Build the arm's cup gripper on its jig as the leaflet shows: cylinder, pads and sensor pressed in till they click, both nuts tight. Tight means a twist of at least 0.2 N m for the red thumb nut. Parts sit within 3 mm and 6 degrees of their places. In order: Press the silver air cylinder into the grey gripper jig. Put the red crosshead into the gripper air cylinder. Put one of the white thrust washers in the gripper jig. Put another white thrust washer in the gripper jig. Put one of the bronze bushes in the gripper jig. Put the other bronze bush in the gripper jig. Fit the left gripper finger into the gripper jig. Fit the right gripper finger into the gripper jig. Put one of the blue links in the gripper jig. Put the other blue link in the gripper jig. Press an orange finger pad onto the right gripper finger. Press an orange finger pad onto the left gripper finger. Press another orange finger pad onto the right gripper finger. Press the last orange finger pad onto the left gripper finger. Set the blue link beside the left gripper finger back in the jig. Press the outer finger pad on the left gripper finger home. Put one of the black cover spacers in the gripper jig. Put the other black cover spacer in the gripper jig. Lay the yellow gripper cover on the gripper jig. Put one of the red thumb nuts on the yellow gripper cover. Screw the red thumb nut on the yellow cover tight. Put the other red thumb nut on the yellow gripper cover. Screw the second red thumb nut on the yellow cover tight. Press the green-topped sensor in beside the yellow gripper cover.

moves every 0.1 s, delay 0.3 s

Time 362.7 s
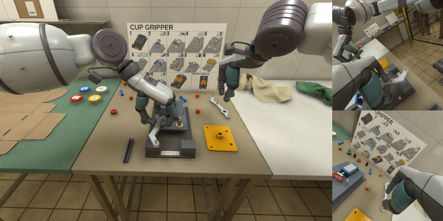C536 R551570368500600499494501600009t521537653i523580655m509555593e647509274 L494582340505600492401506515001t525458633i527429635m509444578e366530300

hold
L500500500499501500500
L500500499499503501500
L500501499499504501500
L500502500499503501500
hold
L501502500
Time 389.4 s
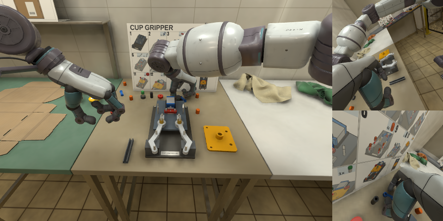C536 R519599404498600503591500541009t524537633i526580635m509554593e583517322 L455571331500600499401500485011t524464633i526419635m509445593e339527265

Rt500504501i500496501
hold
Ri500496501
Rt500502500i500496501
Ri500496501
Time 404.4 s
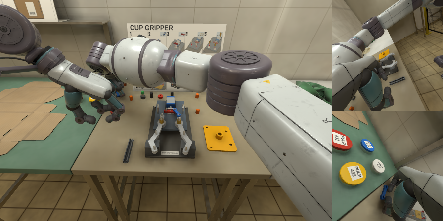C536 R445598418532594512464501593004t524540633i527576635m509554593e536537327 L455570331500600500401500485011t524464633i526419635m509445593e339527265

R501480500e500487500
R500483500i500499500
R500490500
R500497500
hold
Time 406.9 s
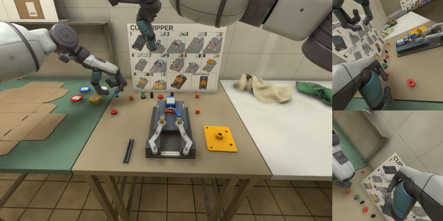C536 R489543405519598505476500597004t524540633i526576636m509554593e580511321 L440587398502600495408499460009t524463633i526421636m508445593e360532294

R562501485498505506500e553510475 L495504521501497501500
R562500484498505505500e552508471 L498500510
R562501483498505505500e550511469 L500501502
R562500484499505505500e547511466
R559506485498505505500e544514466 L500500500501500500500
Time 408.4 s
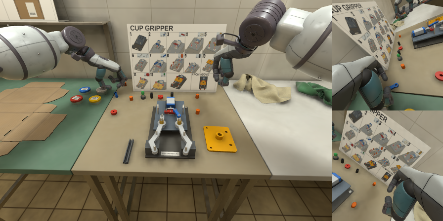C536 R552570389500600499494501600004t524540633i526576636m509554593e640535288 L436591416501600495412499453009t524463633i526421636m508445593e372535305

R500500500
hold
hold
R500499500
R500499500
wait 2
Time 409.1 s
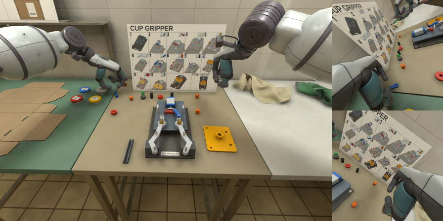C536 R552571389500600499494501600004t524540633i526576636m509554593e640535289 L436591416501600495412499453009t524463633i526421636m508445593e372535305

L502506497
L503513495
L503518494
L503519495
L501517497
L500513499
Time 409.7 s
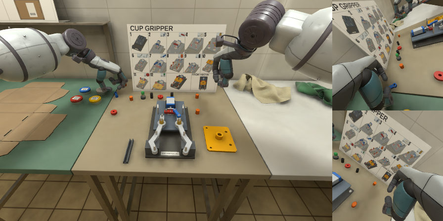C536 R552571389500600499494501600004t524540633i526576636m509554593e640535289 L437594415501600495412499453009t524463633i526421636m508445593e371536305

hold
L500504499
R500500500 Lt500498500i500501500
Lt500495500i500504500
hold
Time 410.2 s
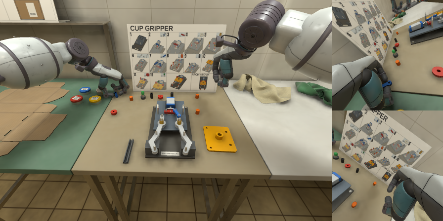C536 R552570389500600499494501600004t524540633i526576636m509554593e640535289 L438600414502600495412499453009t524463633i526421635m508445593e370538304

Li500504501
Lt500498500i500504501
Li500504501
Lt500497500i501504501
Lt500497501i501504501
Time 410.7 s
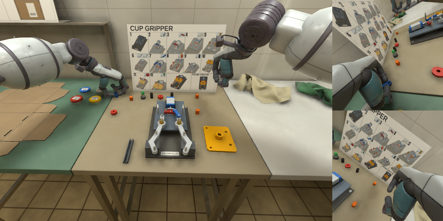C536 R552570389500600499494501600004t524540633i526576636m509554593e640535289 L438600414502600495412499453002t524458633i527426635m508445593e370538304

Lt500501500i500499500
Lt500499499i500501499m500500499
Lt500498498i500502498m500501496
hold
Lt500497499i500503499m500500496
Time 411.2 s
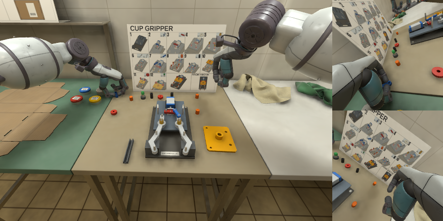C536 R552570389500600499494501600004t524540633i526576636m509554593e640535289 L438600414502600495412499453000t524456633i528429635m508445593e370538304

Li500503500m500500496
hold
Lt501497499m500500496
L499499500
L500494500m501500496
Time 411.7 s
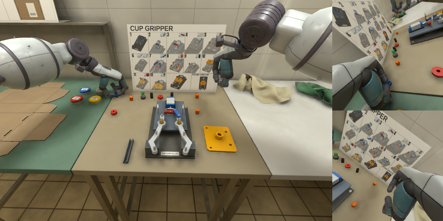C536 R552570389500600499494501600004t524540633i526576636m509554593e640535289 L438600414502600495412499453000t524456632i527430634m508446587e370538304

L500490500
L500486499i501504498m500500497
L500482499
L500477500t500496499m500499498
L501466500
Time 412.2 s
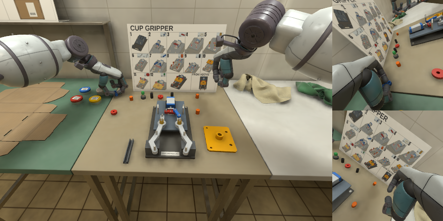C536 R552570389500600499494501600004t524540633i526576636m509554593e640535288 L438598414501600495412499453000t524456632i527430635m509446581e370537304

L504456497500502500500e502484501
L515458486500506500500
L526470475499511500500
L535484468499514500500
L539495465500516500500
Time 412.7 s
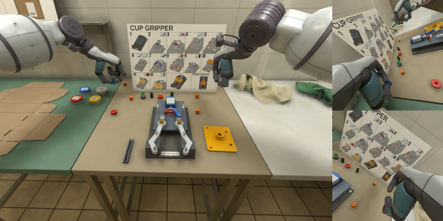C536 R552570389500600499494501600004t524540633i526576636m509554593e640535288 L439580412501600495411499455000t524456633i528430635m509445579e370530304

L541501463499517500500
L541500463499517499500e505504505
Re500496500 L542500463499517499500e506504505
L542501463499517500500e509502507
L542500463499517500500e511501508
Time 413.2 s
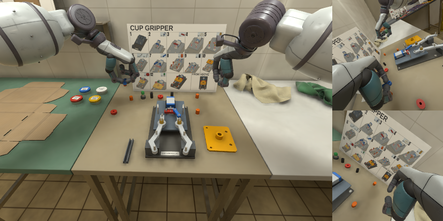C536 R552570389500600499494501600004t524540633i526576636m509554593e640535288 L459574394500600495402499481000t524456633i528430635m509445579e370526303

L542501462499517499500e513502510
L541501463499517499500e515501511
L541502463499517500500e518502513
L539506466499515500500e518505513
L533512471499513500500
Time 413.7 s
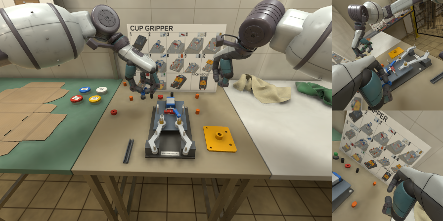C536 R552570389500600499494501600004t524540633i526576636m509554593e640534288 L481574374499600495401499512000t524456633i528430635m509445579e375527307

L520516483499508499500
L507518493499503499500
L500513499
hold
hold
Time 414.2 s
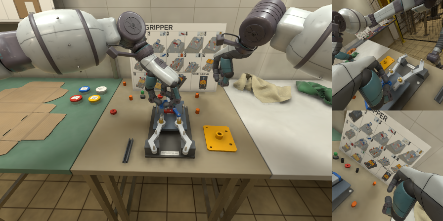C536 R552570388500600499494501600004t524540633i526576636m509554593e640534288 L497578360498600495406499534000t524456633i528430635m509445579e383529313

hold
L501501500500500498500
L500503501499500497500
L500506501
L500507501
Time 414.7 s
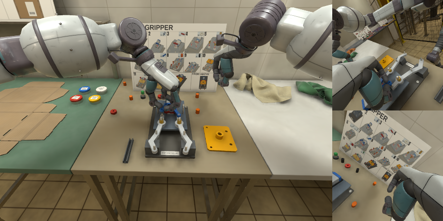C536 R552570388500600499494501600004t524540633i526576636m509554593e640534288 L497581360498600495406500534000t524456633i528430635m509445579e383531313

L501506500
L500504501
hold
hold
L500501500
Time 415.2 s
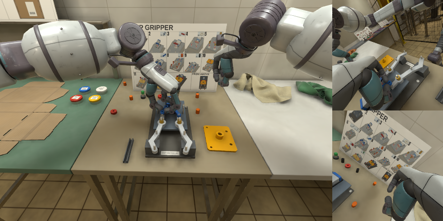C536 R552570388500600499494501600004t524540633i526576636m509554593e640534288 L497583360501600494406503534000t525456633i528430635m509445579e382533313

hold
L500501499
hold
L501501500t501497499i500503499m500499500
L501501501
Lm500500501
L500502501
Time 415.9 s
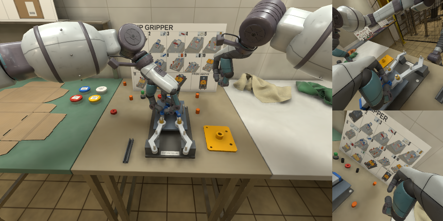C536 R552570388500600499494501600004t524540633i526576636m509554593e640534288 L497584360501600494406503534000t524456633i528430635m509445579e382533312

Lt500498500m500501502
L500503500i501502499m500501503
Lm500500503
Li500502499m500500503
hold
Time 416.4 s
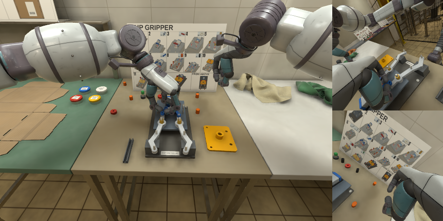C536 R552570388500600499494501600004t524540633i526576636m509554593e641534288 L497584360501600494406503534000t525456633i527430635m509445580e383533313

hold
L500500500500501500500
L499501500500502500500
hold
hold
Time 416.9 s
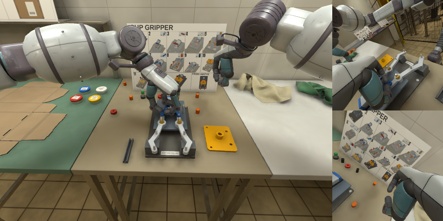C536 R552570388500600499494501600004t524540633i526576636m509554593e641534288 L497585360501600494406503534000t525456634i527430635m509445584e382533313

hold
Lt500499499i500501499
Lt501500500i500501500
Lt500501500i500499500
hold
Lt500502500i500498500
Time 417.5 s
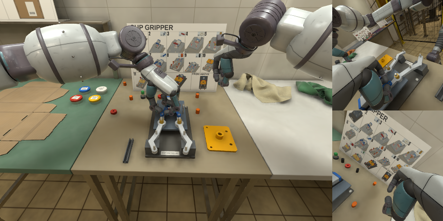C536 R552570388500600499494501600004t524540633i526576636m509554593e640534288 L497585360500600494407503535000t525456634i527430635m509445584e383534313

Lt500502500i500498500
Lt499506500i499495500
Li499494500m500500504
Li499495500m500500506
Lm500500506
Lm499500504
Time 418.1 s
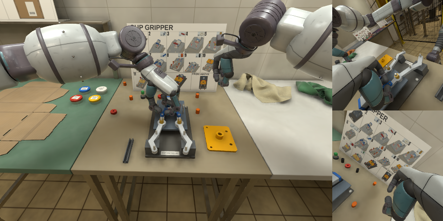C536 R552570388500600499494501600004t524540633i526576636m509554593e640534288 L497585360500600494407503535002t525459634i527427635m509445584e383534313

Lm499500503
hold
Lt499500499m500500501
hold
hold
R500497500
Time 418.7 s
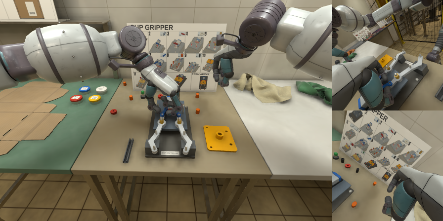C536 R552570388500600499494501600004t524540633i526576636m509554593e640534288 L497585360500600494407503535008t524463633i526422635m508446593e383534313

R500493500
R500491500
R500493500
R500496500 Lt500500501
hold
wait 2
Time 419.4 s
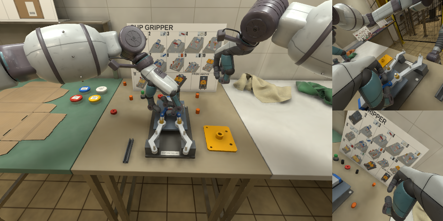C536 R552567388500600499494501600004t524540633i526576636m509554593e640533288 L497585360501600494407503535009t524463633i526422635m508446593e383534313

hold
hold
R499501500 Lt499500500
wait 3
Rt500499502i499502502
Rt501492510i498513512 Lt500500499
Rt501472520i496532519
Rt498456517i496544514
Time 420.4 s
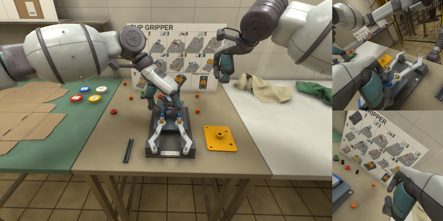C536 R552566388500600499494501600004t524540633i526576636m509554593e640533289 L497585360500600494407503535008t524463634i526422635m508446593e383534313

Rt499463508i498536503
Rt498474498
Ri500506498
Rt498494498
Rt499498500 Lt500500501
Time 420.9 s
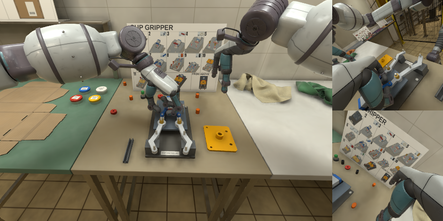C536 R552566388500600499494501600074t523495654i521624654m509554593e640533289 L497585360501600494407503535008t524463633i526422635m508446593e383534313

hold
Ri500503499
Rt500508502i500497501 L500498500
Rt500511501i500493501 L500490500
Rt500513501i500490501 L499479501500499500500
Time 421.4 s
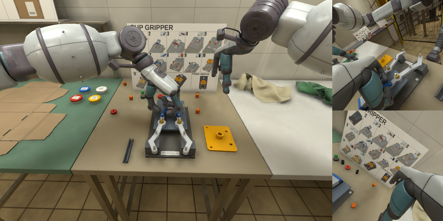C536 R552566388500600499494501600084t521486652i521627654m509554593e640533289 L497585360501600494407503535008t524463633i526422635m508446593e383534313

Rt500511500i500490500 L493468505500496500500e495489496
Rt500511500i500491500 L484465511500490500500
Rt500511500i500490500 L471476522501481500500t500499500
Rt500511500i500490500 L462490529502475500500
Rt500511500i500490500 L457498532502472501500
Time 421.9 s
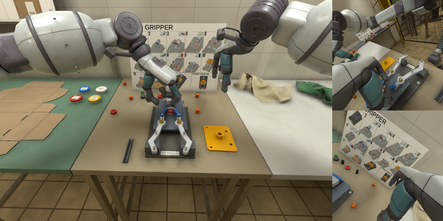C536 R552566388500600499494501600061t522502653i522614655m509554593e640532289 L495575361501600494405503531008t524463634i526422635m508446593e382530312

Rt500510500i500490500 L457499533502471501500e473493477
Rt500509500i500489500 L457500533502471501500e476496479
Rt500509500i501489500e500498500 L458501532502472501500e481496481
Rt500509500i501489500 L462500530502474502500
Rt500509500i501494500 L468499526502478502500
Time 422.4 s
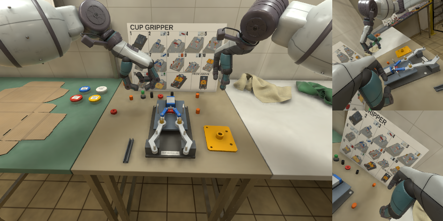C536 R552566388500600499494501600036t522519653i522598655m509554593e640532289 L475570377502600497401501484008t524462634i526422635m508446593e369524302

Rt500508500i501494500 L476502518502484501500
R499502500t500503500i500496500 L485501512502490501500
R495506497 L493501506501495501500
R490510494500499500500t501507498i501491498m500500498
R488512492500498500500t500502500i500499500m499500500
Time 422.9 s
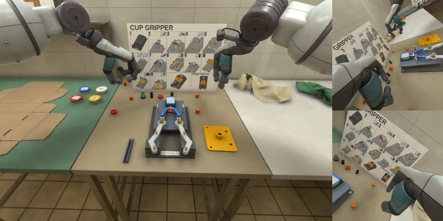C536 R552567388500600499494501600017t521532654i523585655m509554593e640532289 L457570391500600499415500447008t524462634i526422635m508446593e361521294

R487512492500498500500m500500501
R486513491500498500500m500500501
R486514491500498500500
R487514491500498500500
R487513492500498500500
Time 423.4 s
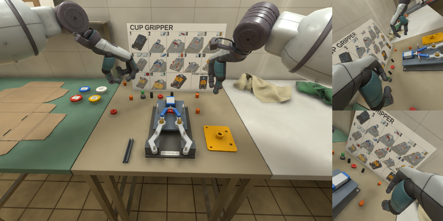C536 R546572385500600499491501600013t522534653i523582655m509554593e640534289 L456570392499600500417499445008t524462634i526422635m508446593e361520294

R487513492500498500500
R487513491500498500500e498502502
R488512492500498500500
R490508494
R495505497499499500500
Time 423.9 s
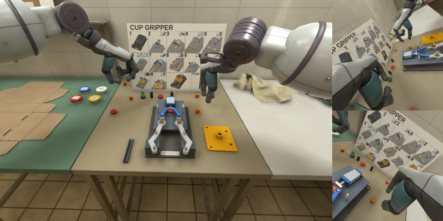C536 R539579380501600499488501599014t522534654i523582655m509554593e638538291 L456570392499600500417499445008t524462634i526422635m508446593e361520294

hold
R500500500
hold
R499502500
R496508500
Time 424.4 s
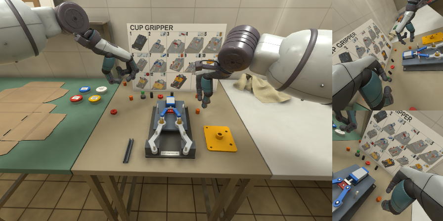C536 R535583378501600499486501599014t522534654i523582655m509554593e637539292 L456570392499600500417499445008t524462634i526422635m508446593e361520294

R494514499
R493519499
R495519499
R497517500501500500500
R499512500e501503499
hold
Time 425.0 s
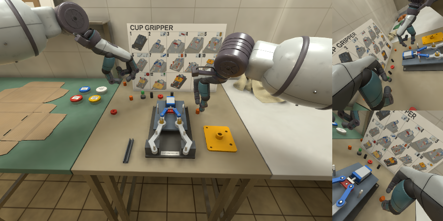C536 R533588378501600499486501599014t522534654i523582655m509554593e636541293 L456570392499600500417499445008t524462634i526422635m508446593e361520294

hold
Rt500502500i500499500
Rt500506500i501495500
Rt500506500i501494500
Rt500506500i501494500
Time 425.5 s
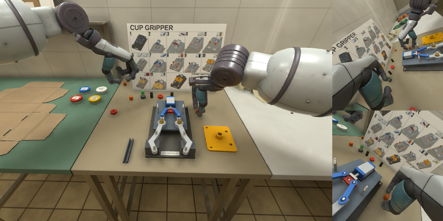C536 R532593378501600500486501599014t522534654i523582655m509554593e636543293 L456570392499600500417499445008t524462634i526422635m508446593e361520294

Rt499505500i500494500
Rt499505500i500495500
Rt500502499i500498499
Rt501505498i501495498m500500498
R500501500t501509497i501492497m500499496
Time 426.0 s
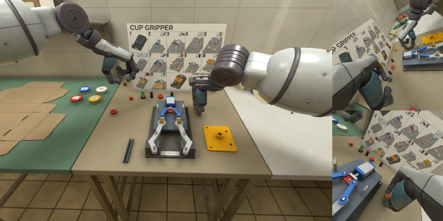C536 R532593378501600500486501599003t521541654i524575655m509554593e636543293 L456570392499600500417499445008t524462634i526422635m508446593e361520294

Rt501510497i501491497
Ri502491497m500500496
Rm500500496
Rm500500496
Rm500500496
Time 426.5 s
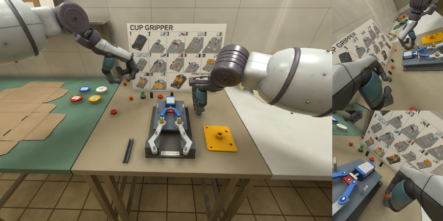C536 R532593378501600499486501599000t521543653i524574655m509553589e636543293 L456570392499600500417499445008t524462634i526422635m508446593e361520294

hold
Rm500500496
R500498500
R500495500m500501497
R500492500
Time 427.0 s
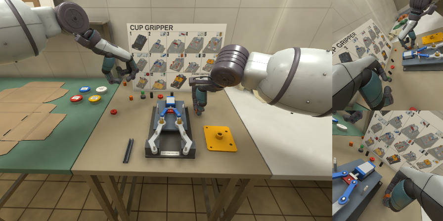C536 R532593378501600500486501599001t522543653i525574655m509554583e636543293 L456570392499600500417499445008t524462634i526422635m508446593e361520294

R500489500
R500485500m500501499
R499480500
R498472496e499485501
R496463490e499481501
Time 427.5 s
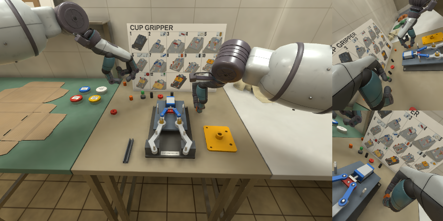C536 R532589378501600499486501599001t522543653i525574655m509555580e636542293 L456570392499600500417499445008t524462634i526422635m508446593e361520294

R491465478e501483499
R484477464e501488499
R481488456e501491499
R480496453e499495501
R479499452e497496503
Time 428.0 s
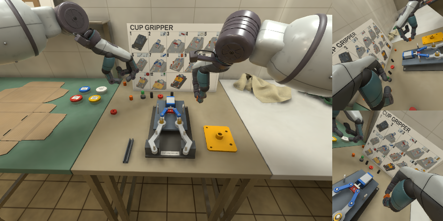C536 R529573371500600500486500599001t522543653i525574655m509556579e636535293 L456570392499600500417499445008t524462634i526422635m508446593e361520294

R478501452e493495506
R479501454e493495507
R481502456t502509498e492496508
R486507468e491500508
R492512484e496504505
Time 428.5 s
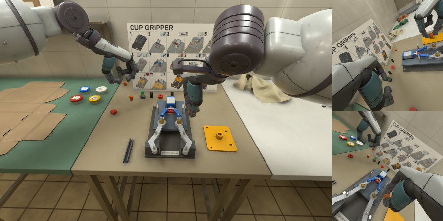C536 R518571346501600501486499599001t522543653i525574655m509556579e635532294 L456570392499600500417499445008t524462634i526422635m508446593e361520294

R497511494
R499506498
hold
hold
R500502499
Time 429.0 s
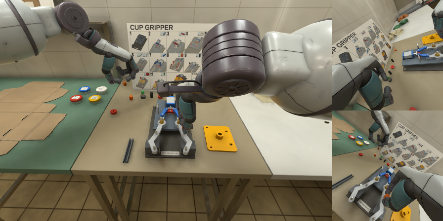C536 R513575334501600500486500599001t522543653i525574655m509556579e632532296 L456570391499600500417499445008t524462634i526422635m508446593e361520293

R500504499
R501505500499500501500
R500505500
R500503500500500500500
hold
